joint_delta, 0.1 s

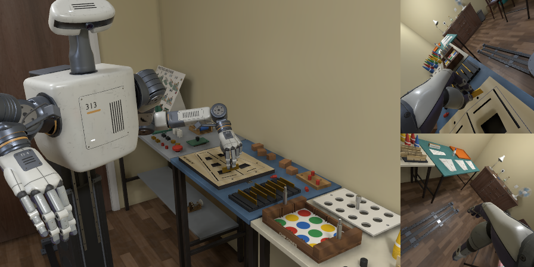R joints 35 80 -6 126 -103 89 -143, 444 -368 369, 0 0 -100, 100 0 0, 96, tips 15 -12 123, 21 106 124, 4 106 125, -13 107 122, -28 104 102. L joints -49 24 63 109 94 -80 -78, 186 523 77, 14 -1 -99, -82 57 -12, 0, tips 15 -41 124, 25 -53 126, 6 -53 125, -10 -43 56, -22 -41 51. Torso joints 727. Base. Camera 1075 -665 751, -62 71 -34, 76 65 -5

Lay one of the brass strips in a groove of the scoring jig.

R506496495499498504500500 L503465506489476534509501t509451464i491529483m498523484r500500500l500500500 B500500500
